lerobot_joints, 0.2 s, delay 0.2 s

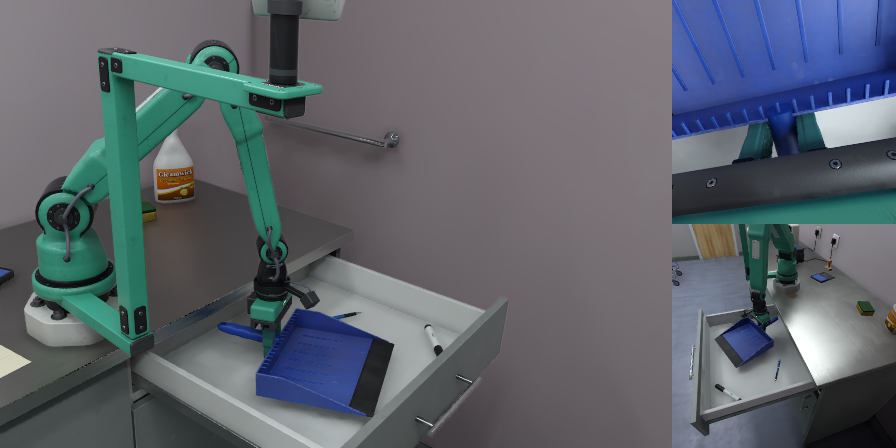R joints 36 41 127 11 27, 280 -206 51, 1 -1 -100, -89 -45 -1, 22. Camera -476 -976 758, 71 59 -38, 65 -76 5
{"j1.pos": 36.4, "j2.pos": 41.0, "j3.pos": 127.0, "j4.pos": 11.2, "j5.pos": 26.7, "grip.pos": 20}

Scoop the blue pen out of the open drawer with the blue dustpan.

{"j1.pos": 37.3, "j2.pos": 39.8, "j3.pos": 130.1, "j4.pos": 8.5, "j5.pos": 9.2, "grip.pos": 0}
